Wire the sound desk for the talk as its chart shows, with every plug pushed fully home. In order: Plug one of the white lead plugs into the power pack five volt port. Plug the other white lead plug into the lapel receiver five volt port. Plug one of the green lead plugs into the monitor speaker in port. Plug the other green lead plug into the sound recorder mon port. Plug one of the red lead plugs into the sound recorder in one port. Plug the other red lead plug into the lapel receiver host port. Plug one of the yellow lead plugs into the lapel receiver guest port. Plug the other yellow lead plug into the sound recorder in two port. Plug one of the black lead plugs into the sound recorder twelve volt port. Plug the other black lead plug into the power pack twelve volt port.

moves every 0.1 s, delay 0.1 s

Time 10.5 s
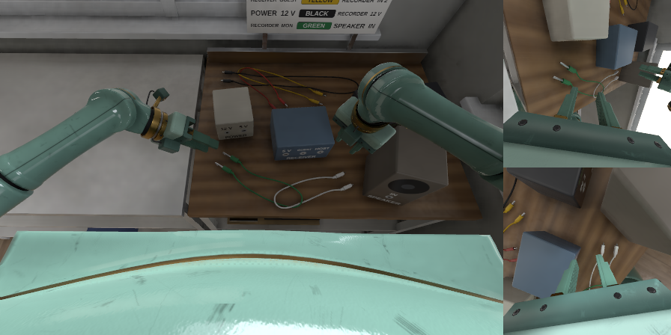C566 R562629321508599510563502422034e615578274 L476629324572569501568429481035e389585269 E500566

R503503489496502500500
hold
hold
hold
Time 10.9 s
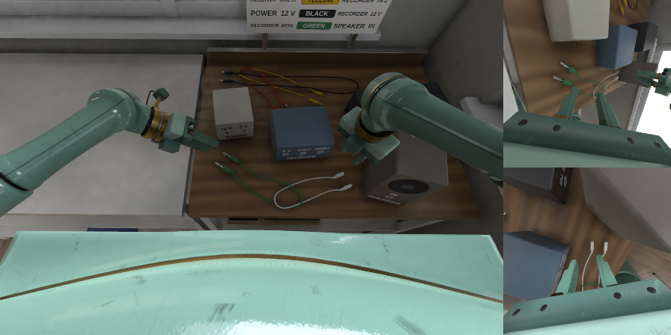C566 R562630318508599506561500421034e617577273 L476629324572569501568429481035e389585269 E500566

R500490500 L501489498
R502484500500501500500 L503477496
R507497499500505500500 L506470489501500500500
R512519498500509500500 L510470483
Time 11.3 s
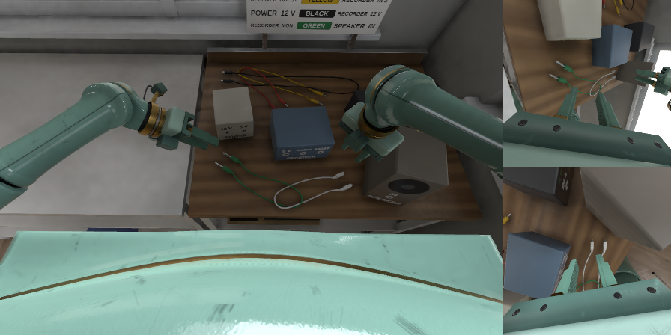C566 R564627319509599506559500419034e618575274 L478621321572569502568430481035e387582270 E500566

R513536497500511501500 L511475481
R512543498500512501500 L509484484500500499500
R508542499501511500500 L505493491
R504539499501509500500 L502497497
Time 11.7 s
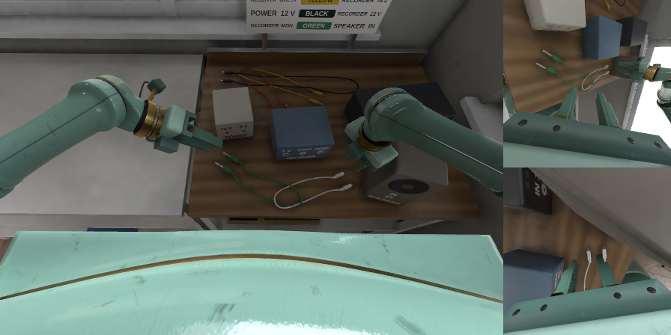C566 R568643318509599504545500411034e617580268 L481614315572569502568429481035e385580269 E500566

R502530499501506500500
R501521500
R500510500
hold
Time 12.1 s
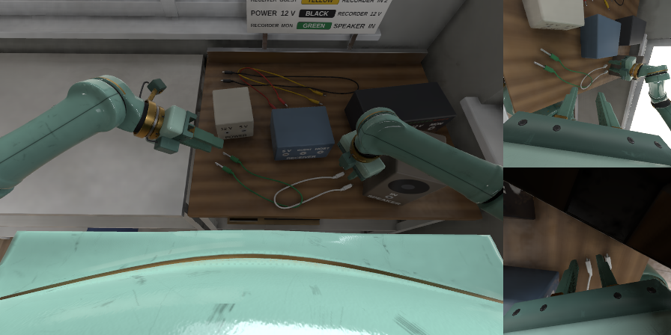C566 R569653318509599504540500409034e615584266 L481613315572569502568429481035e385580269 E500566

R499500500
R500500500
R500500500500500500495
R500502500 L500500499
R499504499500501500497
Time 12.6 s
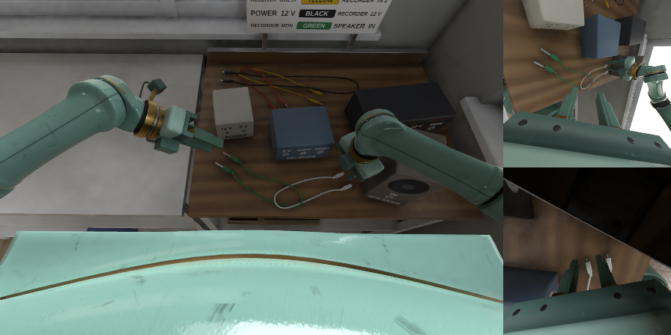C566 R569653318509599505541500409029e615584266 L481613315572569502568429481035e385580269 E500566

R498505499500502500500
R498504499
R499505500
R500505500
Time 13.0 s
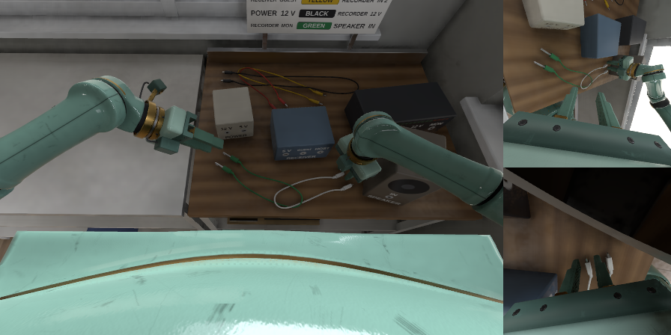C566 R568655317509599504539500408026e613585266 L481614315572569502568429481035e385580269 E500566

R500505500
R500505499
R500505499
R500505500
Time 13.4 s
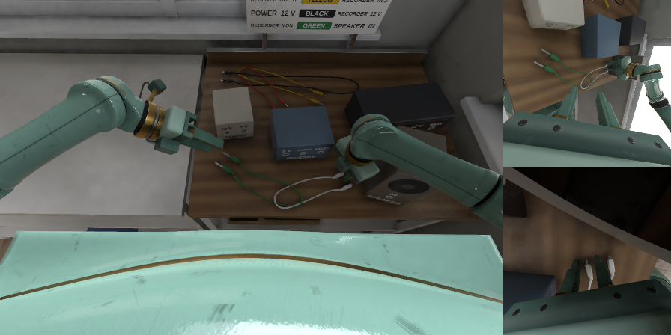C566 R568657317509599504539500408026e613586266 L481614315572569502568429481035e385580269 E500566

R500505500
R500500500
hold
hold
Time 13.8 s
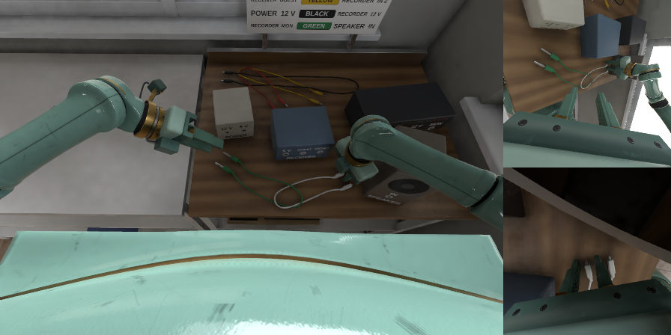C566 R568658318510599504539500408026e613586266 L481614315572569502568429481035e385580269 E500566

hold
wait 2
R500499499
hold
R500499500
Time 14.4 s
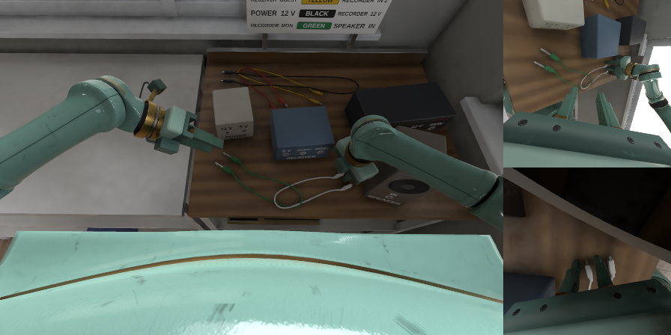C566 R568658317509599504539500408026e613586266 L481614315572569502568429481035e385580269 E500566

hold
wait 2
R500499499499500500474
hold
R500500500
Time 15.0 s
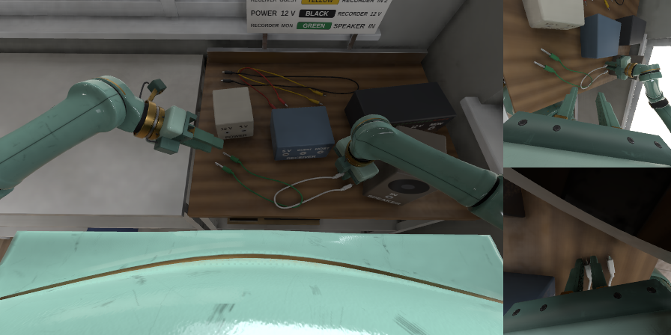C566 R568658317509599504539500408008e613586266 L481614315572569502568429481035e385580269 E500566

hold
hold
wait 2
R497490500
R492479500501498501500
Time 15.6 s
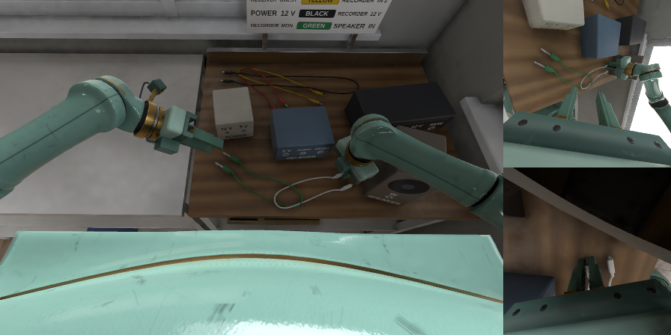C566 R568658317509599503539499408008e613586266 L481614315572569502568429481035e385580269 E500566

R482474501502494505500
R472475502503490509500
R465478502504487511500
R461479502505486511500
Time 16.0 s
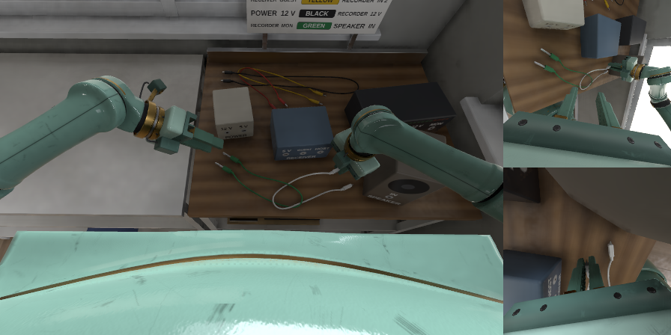C566 R559647318500600508548507413008e613584268 L481614315572569502568429481035e385580269 E500566

R459481502505487511500
R458482502505487512500
R457483502506486511500
R458484502508487511500
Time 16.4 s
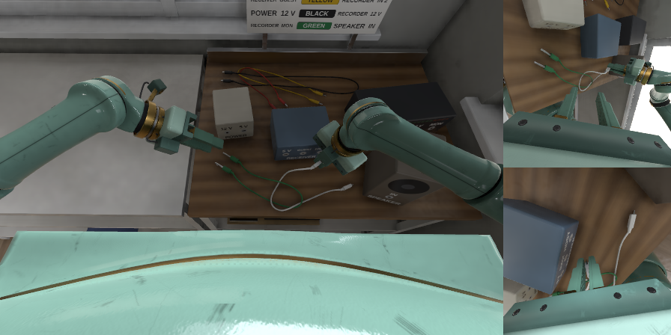C566 R542640319482598513562521424008e610587270 L481614315572569502568429481035e385580269 E500566

R457484502508487511500
R458484502508487510500
R458484502509488510500
R458484502510488510500
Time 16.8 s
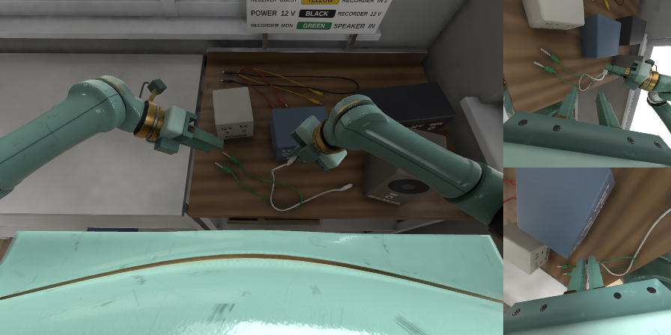C566 R526634320467593518570537439008e605589272 L481614315572569502568429481035e385580269 E500566

R459485501510488510500
R458484501511488510500
R458484502511489510500
R459484502511490509500
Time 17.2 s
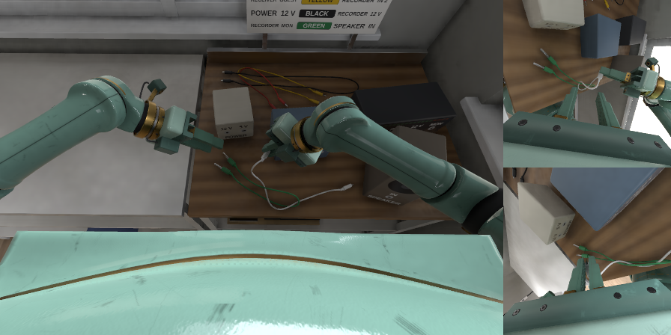C566 R509627321451584524573555458008e598593274 L481614315572569502568429481035e385580269 E500566

R461485502511490509500
R464485502511491508500
R471488501507495505500
R479491500503498502500
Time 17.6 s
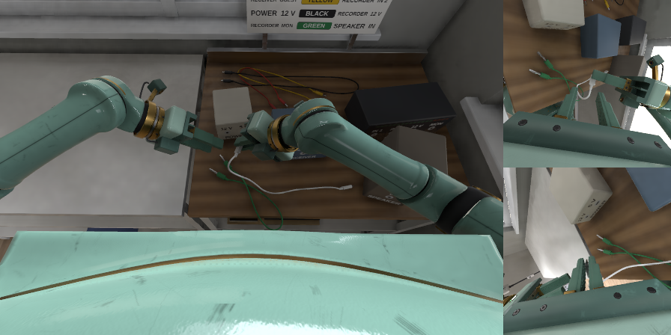C566 R492621322437573528570568478008e589597275 L481614315572569502568429481035e385580269 E500566

R488495500
hold
R500500500500500501500
hold
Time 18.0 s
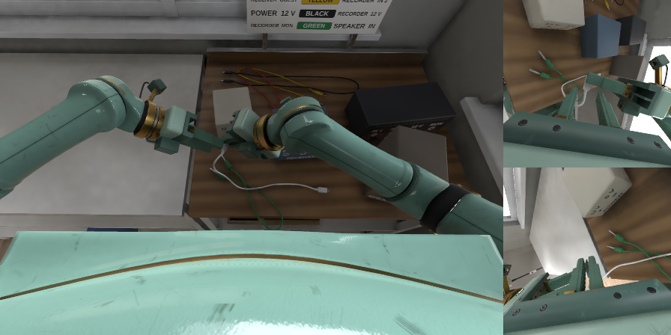C566 R486619322436571529569570481008e585598277 L482614315572569502568429481035e385580269 E500566

hold
L504503500500500500491
L507506501
L510508501
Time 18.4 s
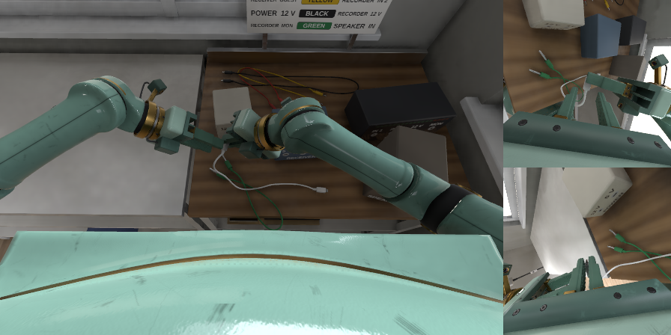C566 R486619322435570529568571481008e585598277 L482614315572569502568429481033e386581269 E500566

L510509500
L508508500
L506506500
hold
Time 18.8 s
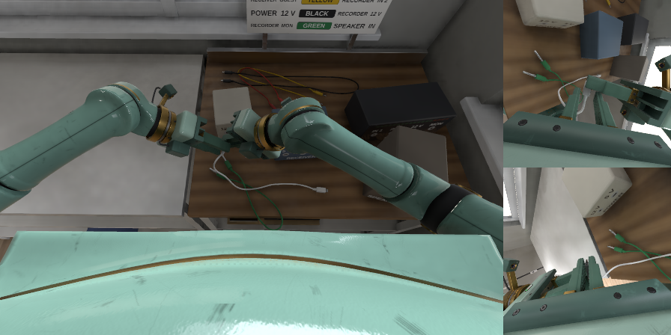C566 R486619322435570529568571481008e585598277 L486618316572569502568429481026e389584270 E500566

hold
hold
L500500500500499500474
hold
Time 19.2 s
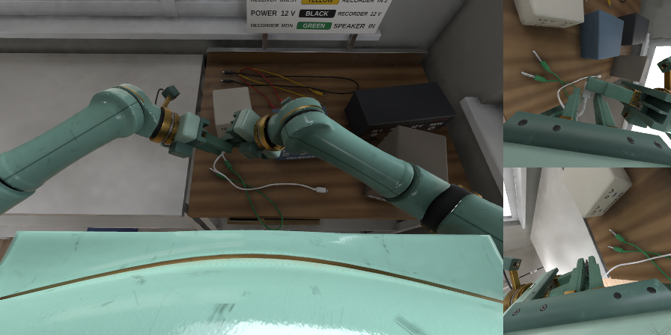C566 R486619322435570529568571481008e585598277 L487618316572569502568429481026e390584271 E500566

L501499499
hold
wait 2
R500500500501500500522
hold
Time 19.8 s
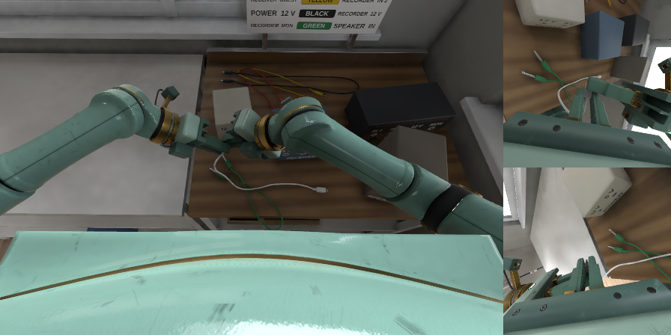C566 R486619322435570528568571481008e585598277 L487619316572569503568429481013e390584270 E500566

hold
hold
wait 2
R508492499500499499500
R515486501502497497500 L501500501500500501500
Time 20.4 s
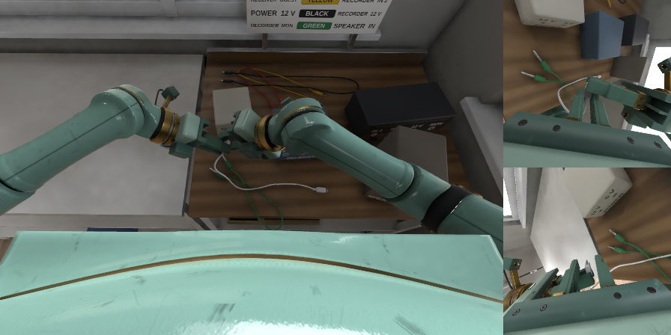C566 R486619322435570529568571482030e585598276 L487618316572569502568429482013e390584270 E500566

R517488515507490492500 L506501508500500502500
R515495531510483486500 L511502514499499504500
R511502542512478483500 L511504516499497509500
R506508545512477483500 L508505515499494514500
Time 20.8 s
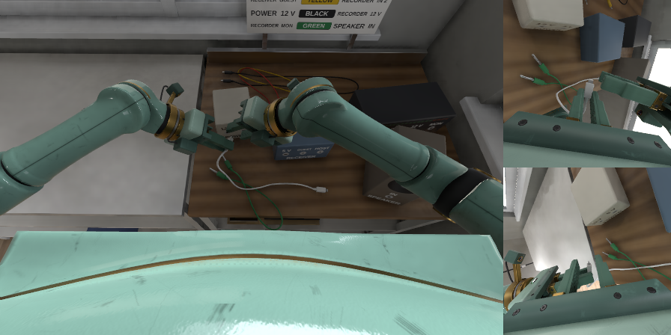C566 R493615328439575527577563498030e589591284 L489619319570571502570431482013e393585274 E500566

R503511544512476483500 L506504513500492517500
R502512543511475483500 L506504513500492518500
R501513544510474484500 L506504513501492518500
R501515544509474485470 L506504513501492518500
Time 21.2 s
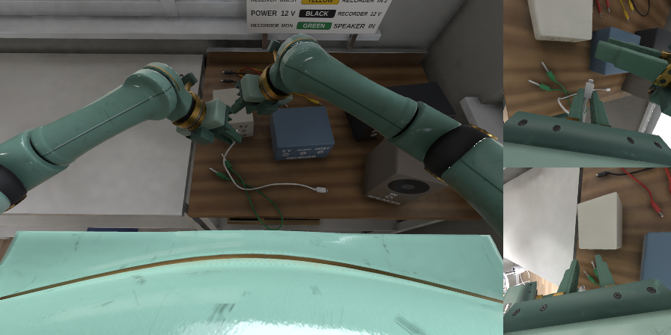C566 R494620347451585521584540536030e582581297 L492621325552585507585448490013e401583285 E500566

R500516543509473485500 L505504513501491518500
R500518541508473485500 L505504513502491518500
R500520536507475487500 L505504513502492517500
R501522530506478489500 L505504512502492516500
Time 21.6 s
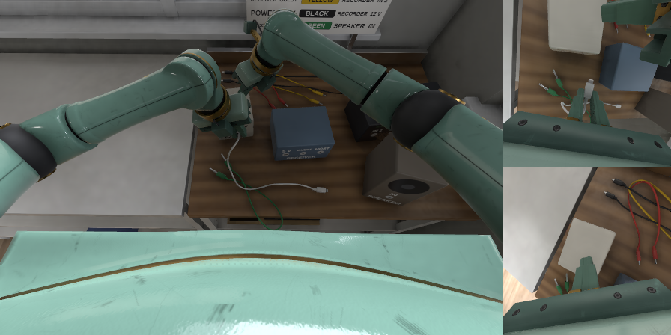C566 R495627365463592514569517570000e565573306 L494624330527595514596472501013e413580296 E500566

R501522520504485492500 L504504511503492516500
R500520510502492495500 L504505510503492515500
R500514503 L504508510503494511500
L504511510502497506500
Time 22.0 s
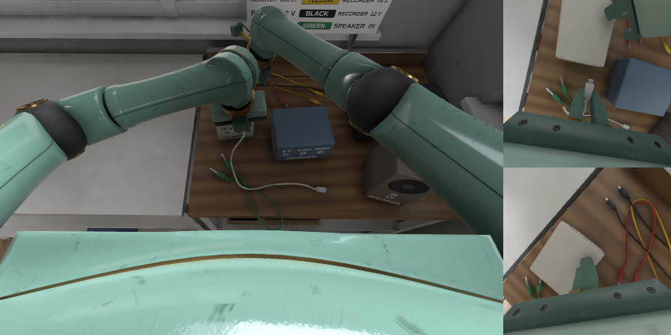C566 R495636375471595510551507586000e543565307 L496626336500598519599497513013e429576304 E500566

L502508506501499502500
L501503502
L500500500500500500500
hold
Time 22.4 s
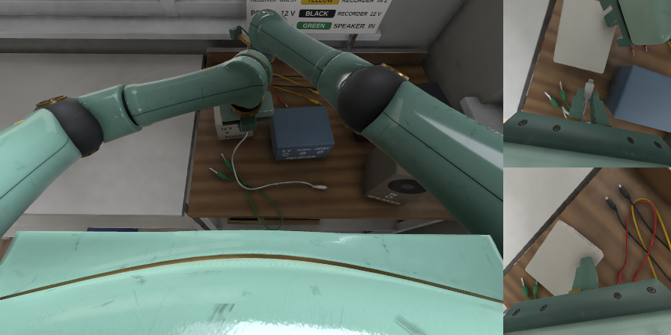C566 R495637375472595511551506586000e543565308 L497629338497598520599500515013e431576304 E500566

hold
L500506500
L500514500
L500521500
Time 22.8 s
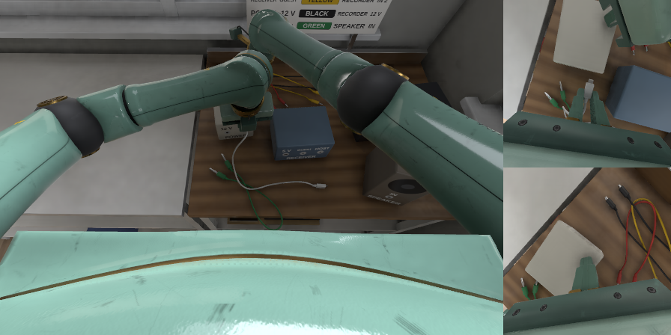C566 R495637375472595511551506586000e543565308 L497631339496598520599501515013e431577303 E500566

L499524500
R500503500 L499526500
R500504500 L499527500501501500500
R500506500 L499524501
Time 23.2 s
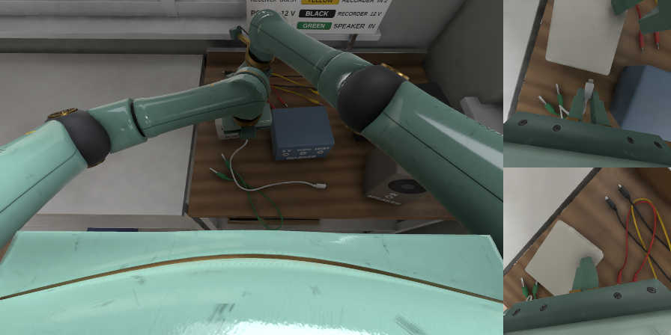C566 R495637375472595511551506586000e542564308 L497640339496598520599501515013e432581301 E500566

R500508499 L499520502
R500509499 L500514503
R500510499 L500509504
L499504504
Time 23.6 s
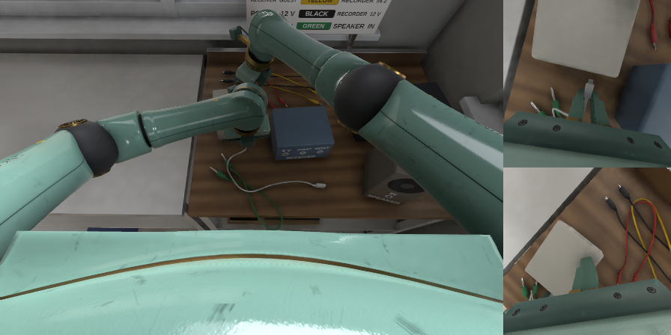C566 R495637376472595511551506586000e541564308 L497649339496598521599501514013e433584299 E500566

L499502503
hold
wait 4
L500500503
hold
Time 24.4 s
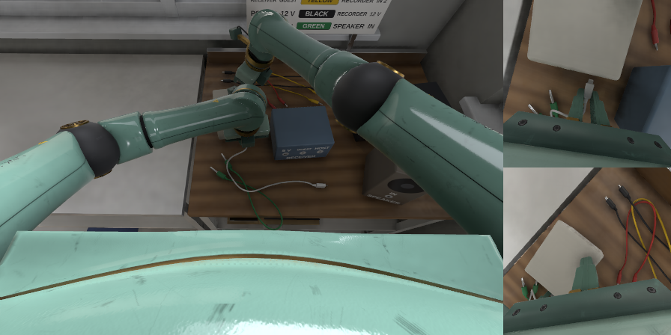C566 R495637376472595511551506586000e541564308 L496650340497598521599501514013e434584299 E500566

hold
hold
L499501503
L498501506
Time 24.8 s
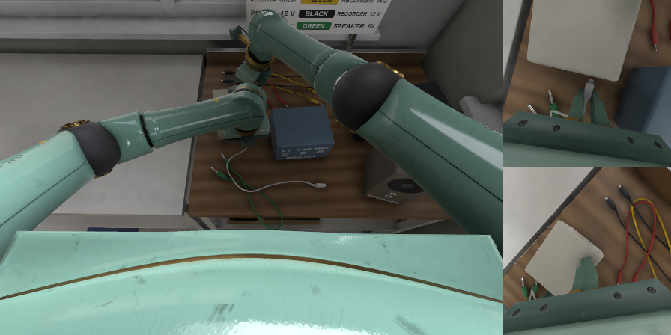C566 R495637376472595511551506586000e540564308 L497650341497598521599500514013e434584299 E500566

L498501508
L499501508
L499501508
L498501509
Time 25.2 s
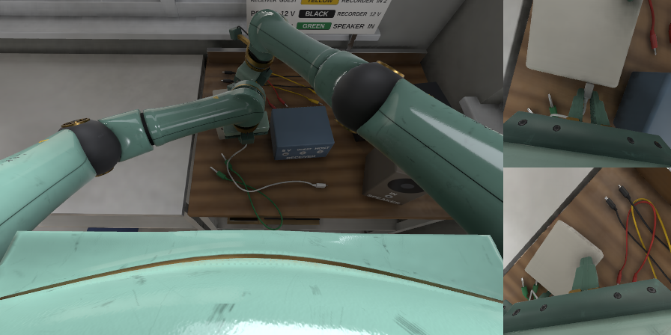C566 R495637376472595511551505586000e541564308 L496650343497598521599500514013e434584300 E500566

L498501510500500500500
L498501509
hold
hold
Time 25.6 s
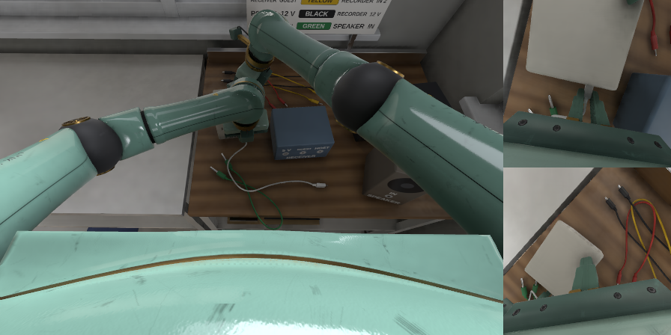C566 R495637376472595511551505586000e541564308 L496650344497598519599501514013e435583300 E500566

L499501508
hold
L498501509
hold
hold
L499501507
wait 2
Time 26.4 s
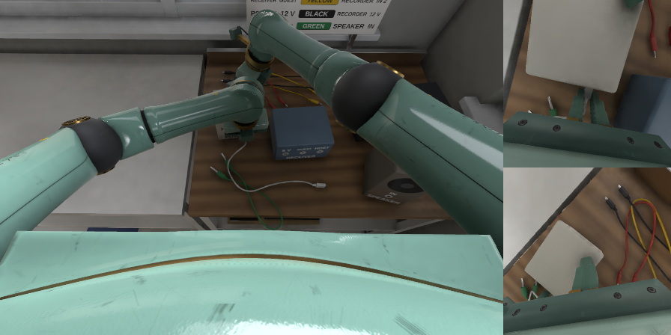C566 R495637376472595511551505586000e541564308 L496650344497598519599501514013e435583301 E500566

L499501503
L498500500501500500513
hold
L499500500
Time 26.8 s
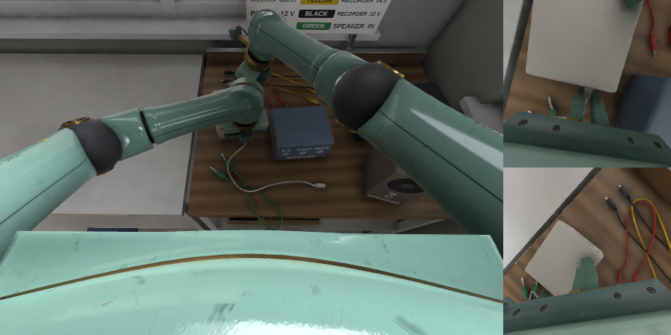C566 R495637376472595511551506586000e540564308 L495650344497598520599500514025e435583300 E500566

L500501500
hold
hold
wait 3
L500502501
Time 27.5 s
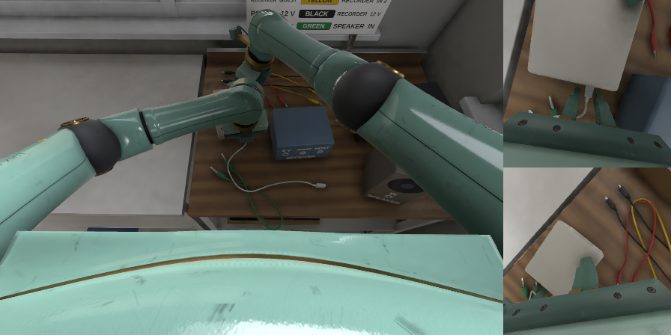C566 R495637376472595511551506586000e540564308 L496650344497598520599500514026e434583300 E500566

hold
hold
hold
R502500497500502500500 L497489497
R506490493498506501510 L493478491
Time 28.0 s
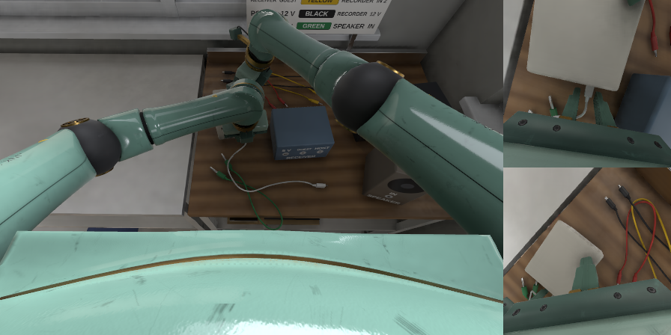C566 R495637376472595511551506586000e540564308 L496650343497598520599500514026e434583300 E500566

R514483483495515501508 L484472481
R522482472492524501511 L475471471
R528488465490530501500 L469474466500500500500
R530494464489531501506 L468480467500500500500
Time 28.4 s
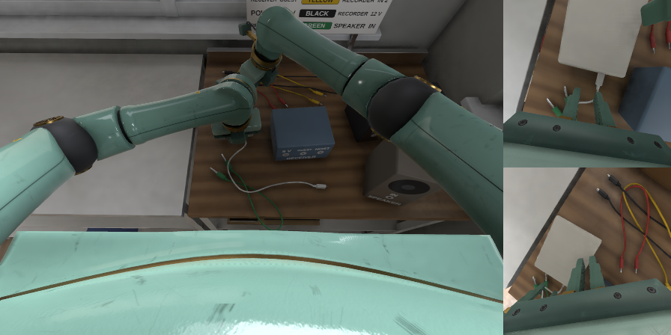C566 R500631369473596511567510573010e560571307 L489639335497598521599500514026e424582298 E500566

R531498464488532500500 L474487473
R531499464488532500505e542504488 L481492480
R531501463489532500500 L490496489
R531502463490532500506
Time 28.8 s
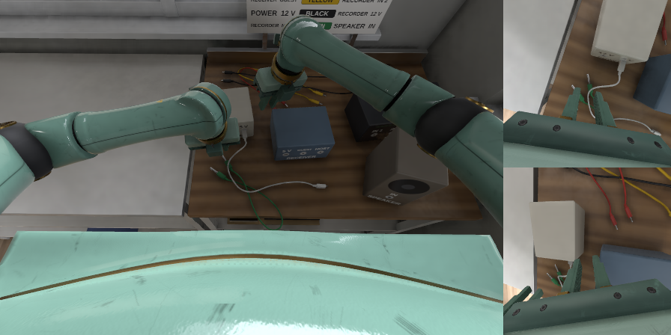C566 R515629353477597508594519528021e584575301 L478633324498598521599500514026e409579294 E500566

R531503463490533499500
R531503464490532499505 L500500499
R530503463491532499500
R531503463491533499500
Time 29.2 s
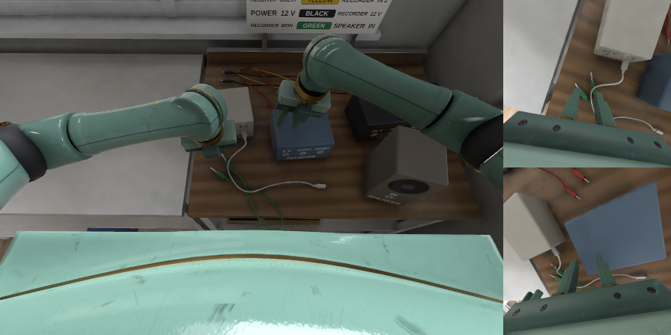C566 R526630340481598506597520486032e595575295 L478633323497598521599500514026e409579294 E500566

R531505463491533498500
R531507464492533498500
R530510464492533498500
R530513465493533498500
